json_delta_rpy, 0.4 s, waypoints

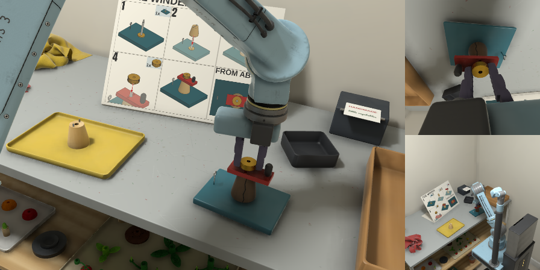R 505 -210 914, 0 0 -100, -20 98 0, 26. Base. Camera -37 -313 1287, 80 30 -52, 40 -92 7

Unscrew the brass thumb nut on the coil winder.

{"arm": {"position": {"x": 9.4, "y": 8.0, "z": 0.1}, "rotation": {"roll": 0.0, "pitch": 0.0, "yaw": 54.4}, "grip": 0.00}}
